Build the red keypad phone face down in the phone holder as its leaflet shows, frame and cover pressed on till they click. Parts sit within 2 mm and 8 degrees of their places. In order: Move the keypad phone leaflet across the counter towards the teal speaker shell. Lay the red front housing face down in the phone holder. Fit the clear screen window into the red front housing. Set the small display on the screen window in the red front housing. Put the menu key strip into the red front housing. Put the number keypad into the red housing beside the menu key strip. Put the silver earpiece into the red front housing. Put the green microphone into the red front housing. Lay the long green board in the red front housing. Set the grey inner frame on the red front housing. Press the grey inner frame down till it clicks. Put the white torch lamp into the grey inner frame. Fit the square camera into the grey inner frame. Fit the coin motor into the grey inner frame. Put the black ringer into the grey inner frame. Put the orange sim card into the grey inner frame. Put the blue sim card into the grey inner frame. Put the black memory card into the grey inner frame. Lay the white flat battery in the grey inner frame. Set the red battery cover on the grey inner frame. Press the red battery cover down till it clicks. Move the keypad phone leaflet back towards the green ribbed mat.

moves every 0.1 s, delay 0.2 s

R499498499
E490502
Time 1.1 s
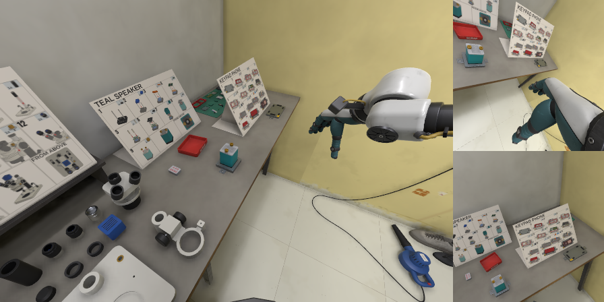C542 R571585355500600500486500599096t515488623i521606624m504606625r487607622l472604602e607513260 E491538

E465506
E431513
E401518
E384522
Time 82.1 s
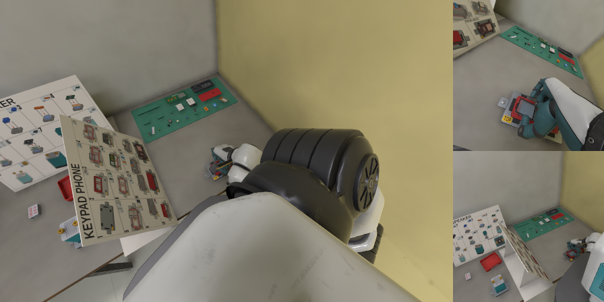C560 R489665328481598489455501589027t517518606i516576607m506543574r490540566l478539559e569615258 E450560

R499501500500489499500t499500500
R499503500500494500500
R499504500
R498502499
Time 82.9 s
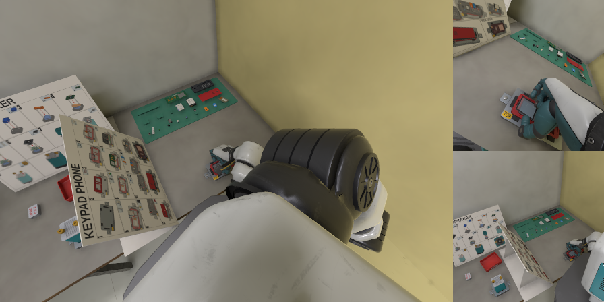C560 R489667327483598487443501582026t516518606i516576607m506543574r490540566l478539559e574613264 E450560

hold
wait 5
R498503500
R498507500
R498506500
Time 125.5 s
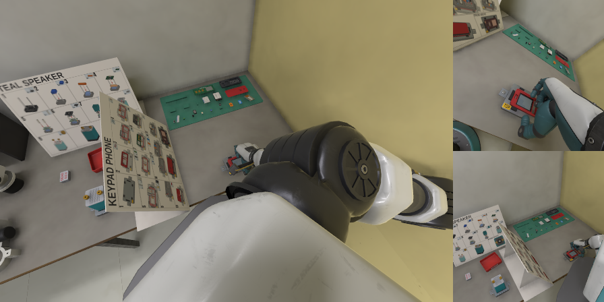C560 R511661327490599496467500594026t516519607i516575607m506544573r490540565l479539559e592590272 E450560

Rt500499500i500500501 B501509545
Rt500499500i500501500 B501509546
B501507536
B501503518
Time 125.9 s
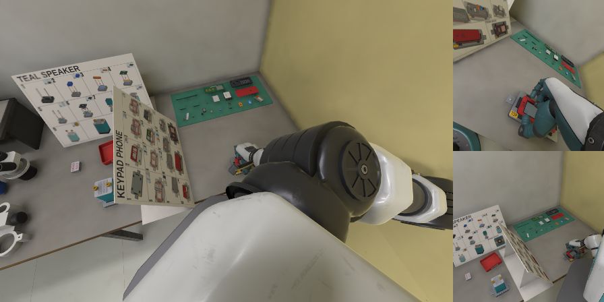C560 R510661327490599496467500594025t516519606i516575608m506543574r490540566l479539559e591591272 E450560

hold
hold
hold
hold
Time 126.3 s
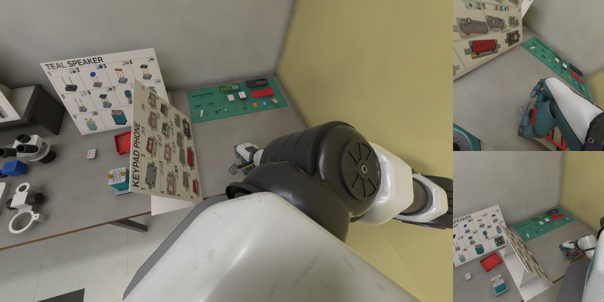C560 R511661327490599496467500594026t516519607i516575608m506543575r490540566l479539560e593590272 E450560

hold
hold
hold
hold
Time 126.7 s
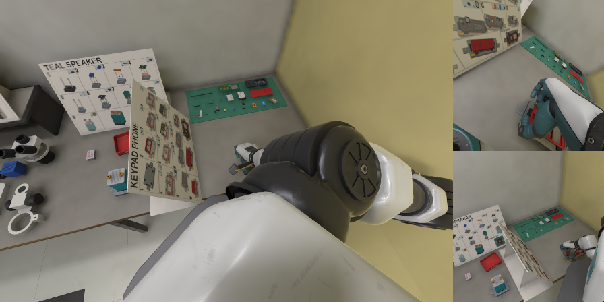C560 R511661327490599496467500594026t516519607i516575608m506543575r490540566l479539560e592591271 E450560

hold
R499500512500506500500
R499502527500512501500
R499504541500517502500
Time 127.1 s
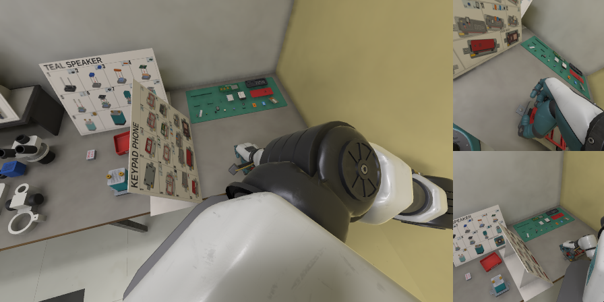C560 R511661328490599496468500595026t516519607i516575608m506543575r490540566l479539560e592591273 E450560

R501505549500521502500
R501504553500523502500
R502504553501523501500
R504504552501523501500
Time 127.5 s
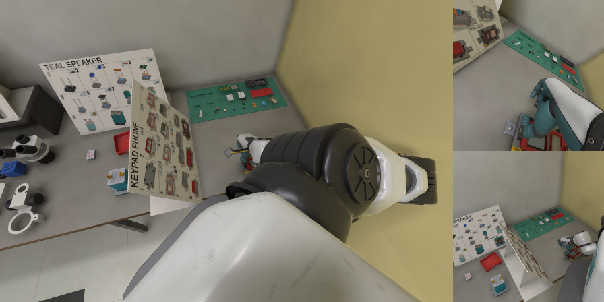C560 R512663345487599499493500600026t516519607i516575608m506543575r490540566l479539560e588593288 E450560

R507503551500523502500
R512502550500522502500
R518502549500521502500
R525501546500519502500
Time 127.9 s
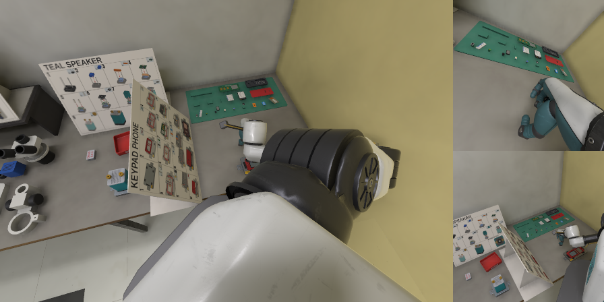C560 R515665368484599504526501597026t516519607i516575608m506543575r490540566l479539560e581598299 E450560

R531499544500517502500
R534498541500516502500
R535498540499515502500
R535498539499516502500
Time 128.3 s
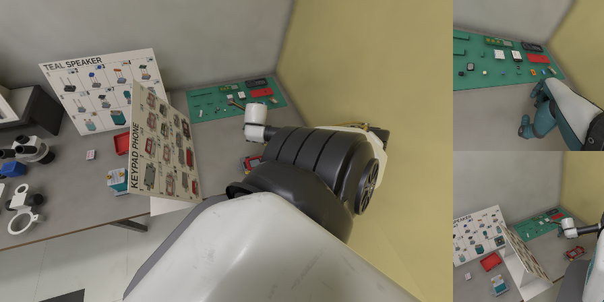C560 R528666388482598508553503585026t516519607i516575608m506543575r490540566l479539560e580591310 E450560

R535498540500516502500
R535498539500516502500
R536498540499516502500
R535498539499515502500
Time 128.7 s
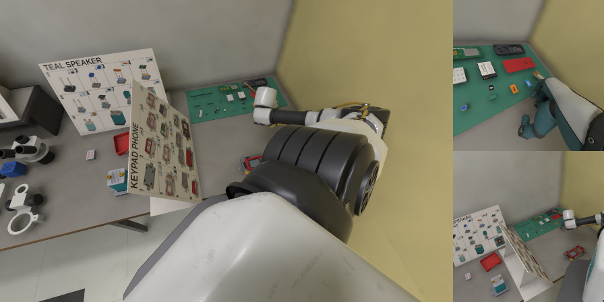C560 R543666405480597511571506571026t516519607i516575608m506543575r490540566l479539560e576589317 E450560

R532499536500514502500
R523504525500511501500
R513509515500507500500
R505509505
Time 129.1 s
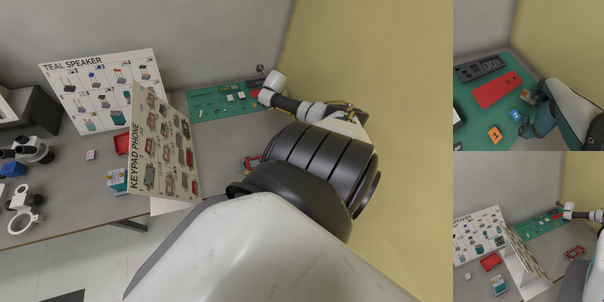C560 R556666419479597513582510557026t516519607i516575608m506543575r490540566l479539560e565595322 E450560

R500504500
R499501498
hold
hold
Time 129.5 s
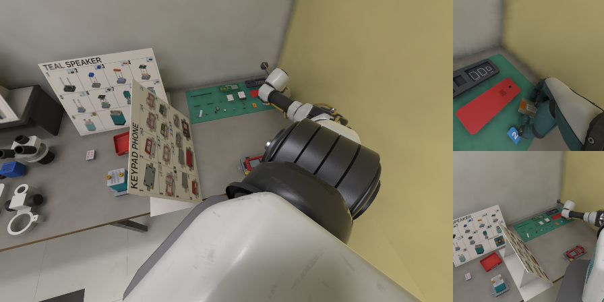C560 R558669422480597514584510553026t516519607i516575608m506543575r490540566l479539560e561598323 E450560

hold
hold
R499497498
R500496498
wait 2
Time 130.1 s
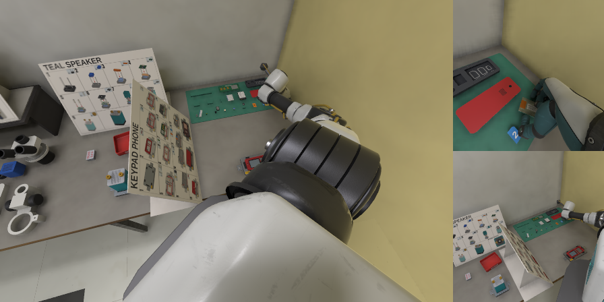C560 R558669422480597514584510553026t516519607i516575608m506543575r490540566l479539560e561598323 E450560

hold
hold
R499498498
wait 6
R500502498498500502500
R501506497496500503500
